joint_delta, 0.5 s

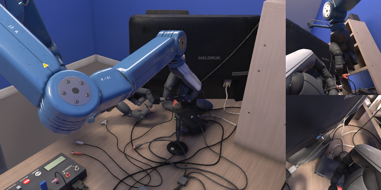R joints 45 30 -57 93 43 -78 44, 723 -93 127, -31 7 -95, 94 16 -30, 0, tips 25 54 154, 27 77 157, 9 64 90, -14 60 80, -31 59 73. L joints 11 13 -67 89 -88 -67 121, 634 -84 98, 87 -17 -46, -49 -24 -84, 0, tips 25 -55 153, 26 -78 156, 9 -64 89, -15 -61 80, -31 -59 72. Torso joints 507. Camera 480 -973 659, 12 87 -48, 99 -13 0

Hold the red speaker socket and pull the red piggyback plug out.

R521440472393471553476501t503518490i504481488m500500500r500500500l501500501 L474507495496496490594500t504483491i504518489m500500500r501500500l501500500
